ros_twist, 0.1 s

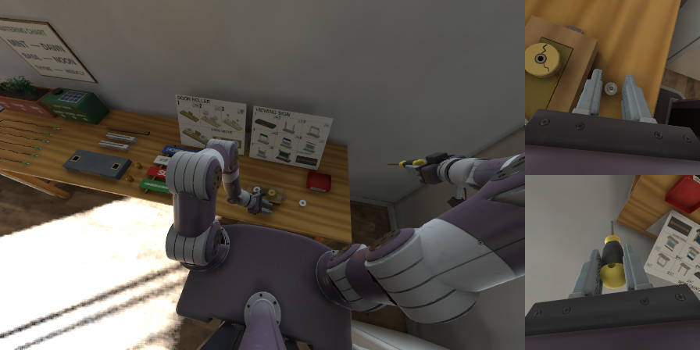R 433 -426 391, 64 -1 -77, -42 83 -36, 31. L 324 45 28, 13 -69 -71, -98 -18 0, 30. Base. Camera 9 13 879, 51 11 -86, 20 -98 0

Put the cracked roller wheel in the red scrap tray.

right_twist: {linear: {x: 0.000, y: 0.000, z: 0.000}, angular: {x: 0.00, y: 0.00, z: 0.00}}
right_gripper: {position: 0.021}
left_twist: {linear: {x: 0.031, y: -0.002, z: 0.137}, angular: {x: 0.00, y: 0.00, z: 0.00}}
left_gripper: {position: 0.043}
cmd_vel: {linear: {x: 0.000, y: 0.000}, angular: {z: 0.00}}
